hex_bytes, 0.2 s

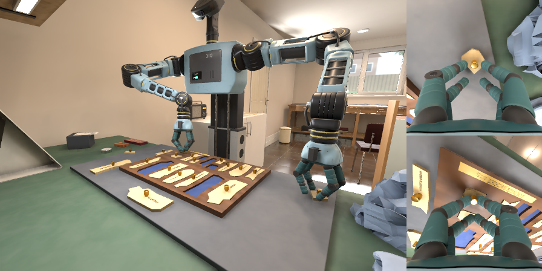R -93 227 813, -2 98 -18, 97 -2 -24, 7, tips 18 -12 130, 19 11 131, -19 6 128, -19 -6 128. L 298 240 447, 0 100 1, 53 0 -85, 22, tips 19 19 131, 19 -19 131, -19 -18 131, -19 18 131. Base. Camera 281, 0 20 98, 100 0 0

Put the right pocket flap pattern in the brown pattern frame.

80880181E7F88057F7FFF800800800800800800800800800800800800803804804800800800CEA800800800800800800800800800800800800800800800
